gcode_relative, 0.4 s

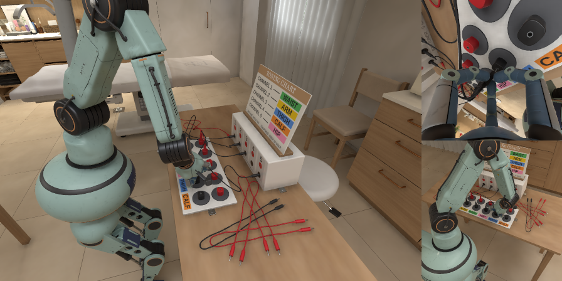R 308 -119 55, 26 46 -85, -96 7 -26, 10, tips 0 -13 132, 10 6 129, -12 6 132. Base. Camera 232 -704 612, 18 80 -57, 97 -24 -2

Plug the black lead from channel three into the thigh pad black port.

G91 G1 X-1.1 Y-2.4 Z-3.1 A-0.7 B0.1 C0.7 S0.0
M100 (index) -1.1 -0.9 -0.4
M100 (middle) 0.0 -1.1 0.0
